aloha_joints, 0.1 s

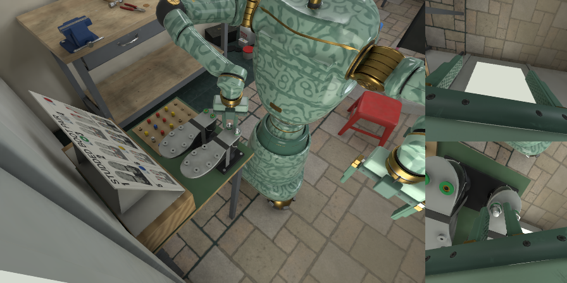R joints 115 18 -108 116 122 -85 78, 392 -37 154, 0 0 -100, -65 76 0, 26. L joints 151 77 -122 111 153 -129 80, 407 412 307, 0 0 -100, 0 100 0, 110. Torso joints 268. Base. Camera 804 332 830, -38 -43 -82, -73 69 -2
[2.644, 1.342, -2.127, 1.940, 2.671, -2.258, 1.390, 1.00, 2.016, 0.320, -1.890, 2.023, 2.131, -1.488, 1.363, 0.23, 0.268, 0.000, 0.000, 0.000]

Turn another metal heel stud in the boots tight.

[2.643, 1.342, -2.127, 1.940, 2.670, -2.258, 1.390, 1.00, 1.950, 0.338, -1.822, 2.024, 2.128, -1.579, 0.944, 0.23, 0.268, 0.000, 0.000, 0.000]
